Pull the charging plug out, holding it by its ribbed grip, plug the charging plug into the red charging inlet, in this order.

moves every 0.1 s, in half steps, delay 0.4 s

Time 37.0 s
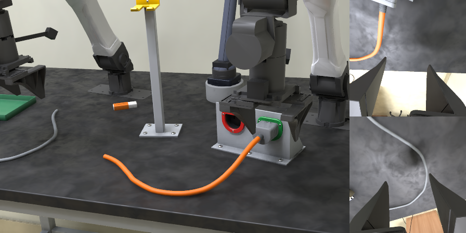C522 R410600541502600502586499448075 L537600465500600502586501448075

hold
L499502525500504500500
L492504566500508500500
L489506596499510499500
L485504600499512499500
L489504574
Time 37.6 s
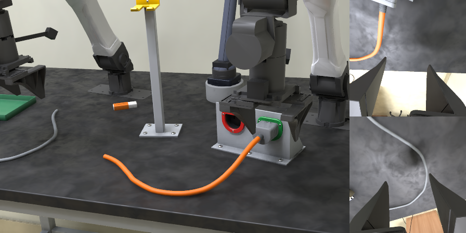C522 R410600541502600502586499448075 L537601466500600502585501448075

L496502541499504499500
hold
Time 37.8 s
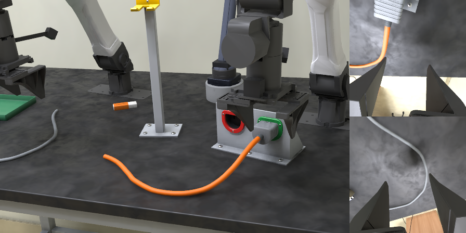C522 R410600541502600502586499448075 L536602476501600502583500444075

L501498504500500500500
hold
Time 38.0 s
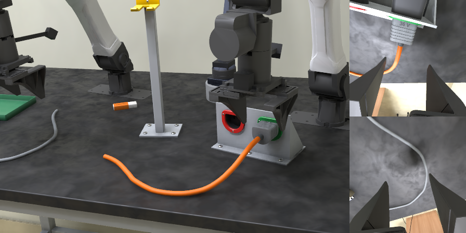C522 R410600541502600502586499448075 L535602484501600502581501442075

L500498503500500500483
L508508512
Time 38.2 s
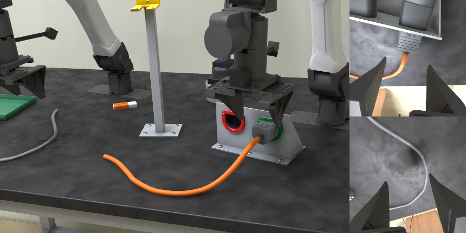C522 R410600541502600502586499448075 L534602485501600501581500441075

L516522526500500497500
L522544534503500495500
L518562532503500495500
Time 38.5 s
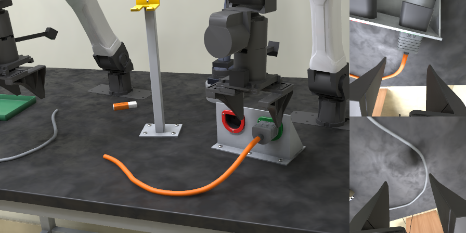C522 R410600541502600502586499448075 L535602485501600502581500441075

L514568525503500495500
L509560516503500495460
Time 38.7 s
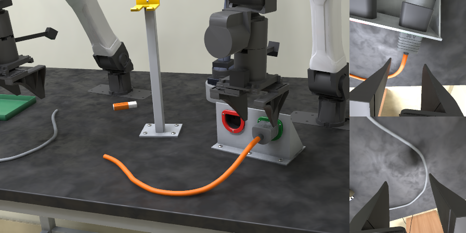C522 R410600541502600502586499448075 L535603487501600502581500441058

L503542506502500496460
L501522501501500499460
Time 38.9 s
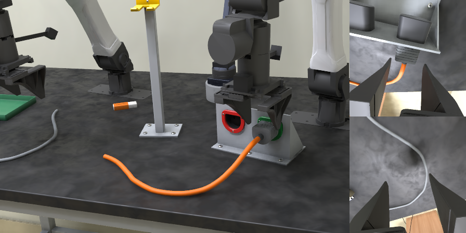C522 R410600541502600502586499448075 L538608490503600503581499441058

L504516502500500497490
L504516502500502497490
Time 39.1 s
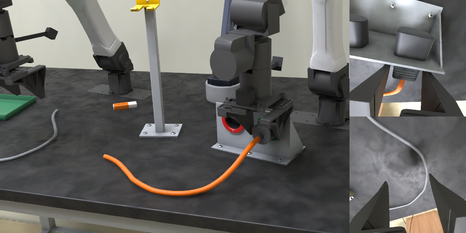C522 R410600541502600502586499448075 L539615492505600505581499441057

L504516502500500497490
hold
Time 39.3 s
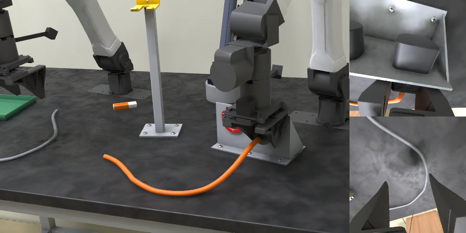C522 R410600541502600502586499448075 L539617493505600505581499441037

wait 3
L452506441474512518500
L404494384450518540500
L365474334427496560500
L336454293412476576500
L327450287407494576500
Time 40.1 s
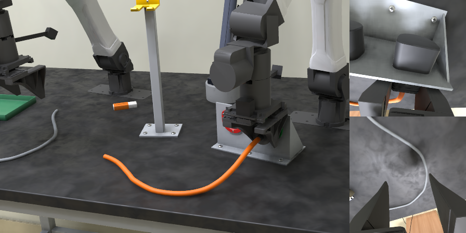C522 R410600541502600502586499448075 L538617493505600505580499441037

L327448287405516571500
L329448285407498576500
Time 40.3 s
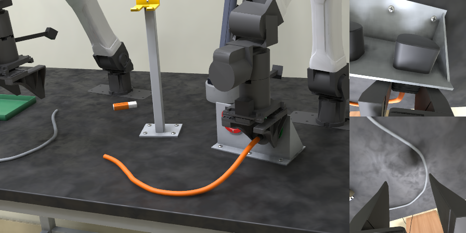C522 R410600541502600502586499448075 L538617492504600504580499439037

L329448285409476579500
L329448285407494576500
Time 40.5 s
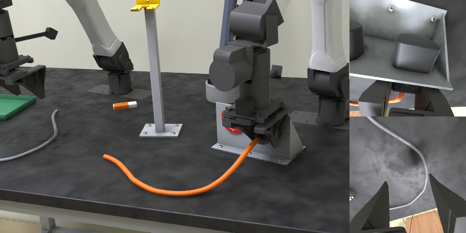C522 R410600541502600502586499448075 L538617492504600503581499442037

L329448285404516570500
L329448285407498573500
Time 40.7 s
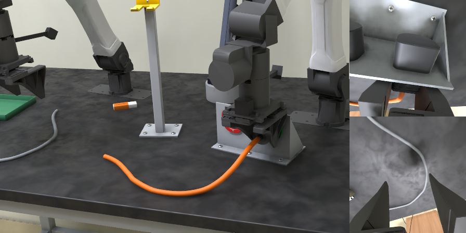C522 R410600541502600502586499448075 L538617492504600503580499439037

L329448285409476579500
L328448284407494576500
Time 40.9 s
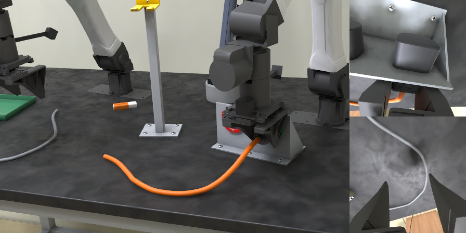C522 R410600541502600502586499448075 L538617492504600503581499442037

L328448284404516570500
L328448284407498573500
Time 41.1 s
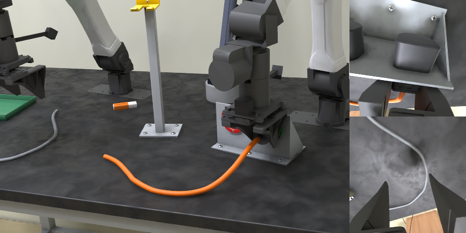C522 R410600541502600502586499448075 L537617492504600503579499439037

L330448284409476579500
L328448284407494576500
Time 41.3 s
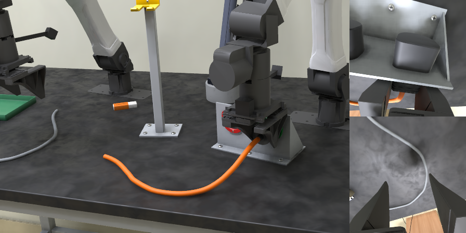C522 R410600541502600502586499448075 L538617492503600503581499442037

L328448284404516570500
L328448284407498573500
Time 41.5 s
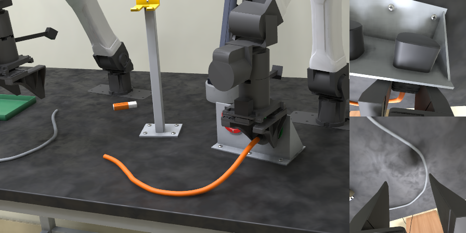C522 R410600541502600502586499448075 L537617492504600503579499439037

L329448283409476579500
L328448284407494576500
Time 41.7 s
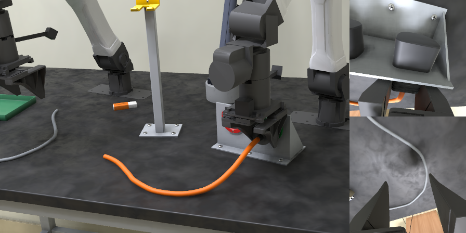C522 R410600541502600502586499448075 L537617491503600503581499442037

L328448284403516571500
L328448284405498574500
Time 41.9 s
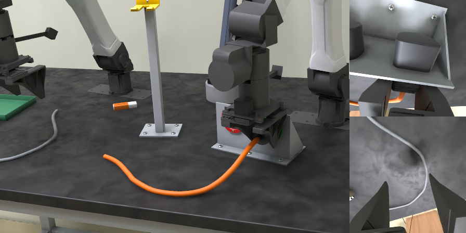C522 R410600541502600502586499448075 L537617492504600503579499439037

L329448283409476579500
L329448283407494576500
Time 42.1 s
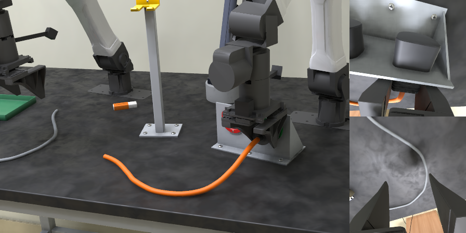C522 R410600541502600502586499448075 L537617491503600504581499442037

L328448284404516570500
L328448284407498573500
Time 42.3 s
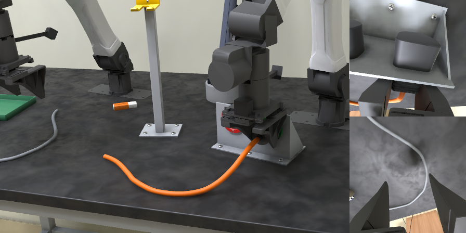C522 R410600541502600502586499448075 L537617491503600503579499439037

L329448283408474577500
L329448283405492574500
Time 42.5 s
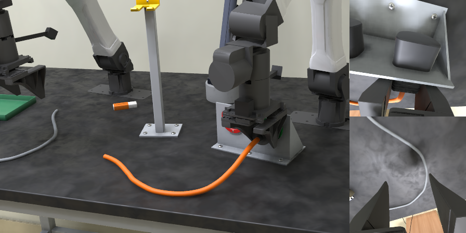C522 R410600541502600502586499448075 L537617491503600504581499442037

L328446284403516571500
L328446284405498574500
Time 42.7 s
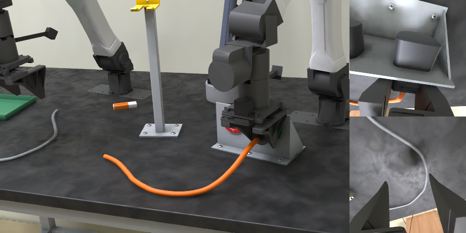C522 R410600541502600502586499448075 L537617491503600504579499439037

L329446283409476579500
L329446283407494576500
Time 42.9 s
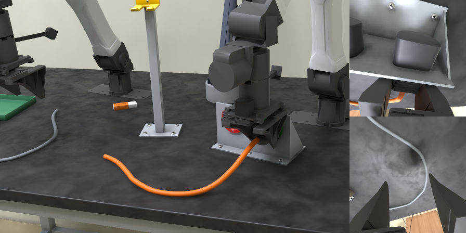C522 R410600541502600502586499448075 L537617491504600503581499442037

L329448285404516570500
L333450290408498572500
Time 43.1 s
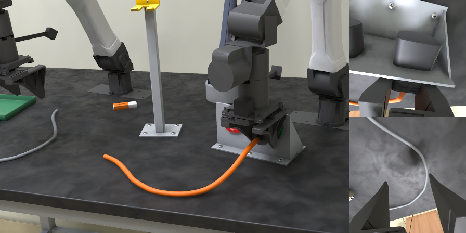C522 R410600541502600502586499448075 L537617491504600503579499439037

L340454294415476573500
L345460303416494568500
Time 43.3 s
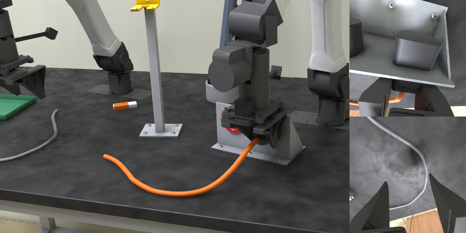C522 R410600541502600502586499448075 L537617491503600503582499442037

L351464313417516561500
L355468321423498561500
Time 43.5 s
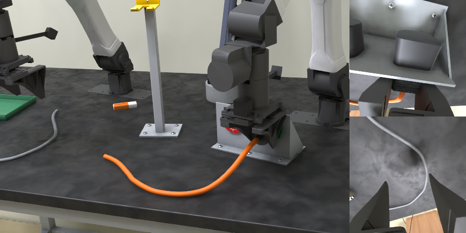C522 R410600541502600502586499448075 L537617491504600503579499439037

L362470325429476561500
L365472331428494557500
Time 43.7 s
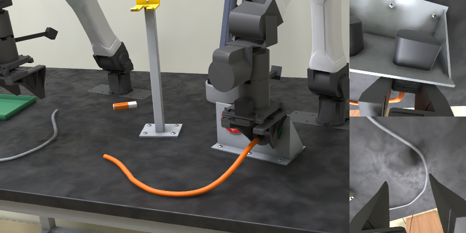C522 R410600541502600502586499448075 L537617491504600504581499442037

L369474336429518553500
L373478340432500553500
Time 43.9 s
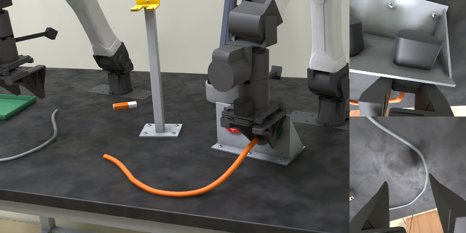C522 R410600541502600502586499448075 L537617491504600504579499439037

L380480345436476555500
L382482351438494550500
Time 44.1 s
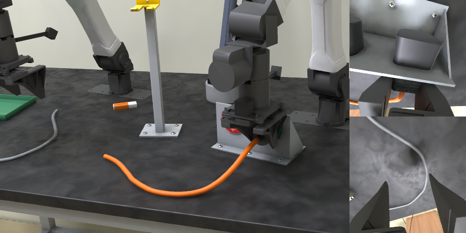C522 R410600541502600502586499448075 L537617491504600504582499442037

L386484358437518546500
L390486362439500546500
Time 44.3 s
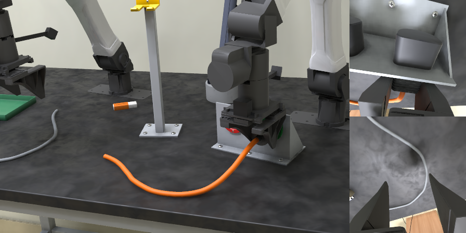C522 R410600541502600502586499448075 L537617491504600504579500439037

L398488371447474545500
L415494396457482536500
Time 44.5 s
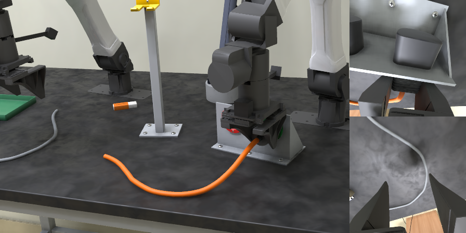C522 R410600541502600502586499448075 L537617491504600504581499442037

L434498420466500528500
L436498423467502527500
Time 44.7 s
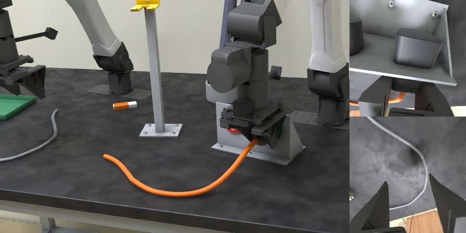C522 R410600541502600502586499448075 L537617491504600504579499439037

L438498422466500525500
hold
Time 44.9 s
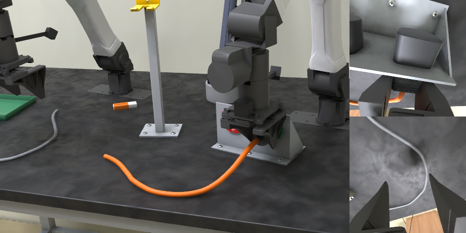C522 R410600541502600502586499448075 L537617491504600504582499442037

hold
L414494395454510536500
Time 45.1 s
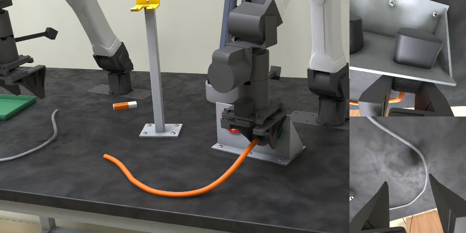C522 R410600541502600502586499448075 L537617491504600505581500441037

L394488372442518544500
L395488368444494545500
L398488371447476545500
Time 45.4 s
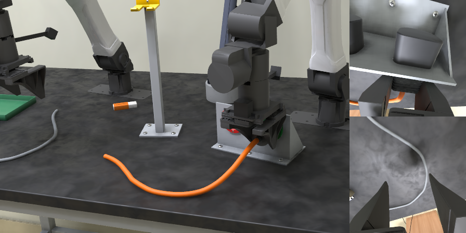C522 R410600541502600502586499448075 L537617491504600505581499441037

L396488375447496542500
L399490378445520541500
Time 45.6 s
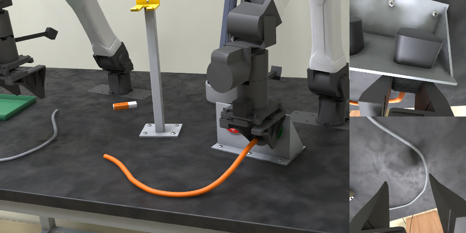C522 R410600541502600502586499448075 L537617491504600504579499438037

L402490379448500541500
L404490382452476543500
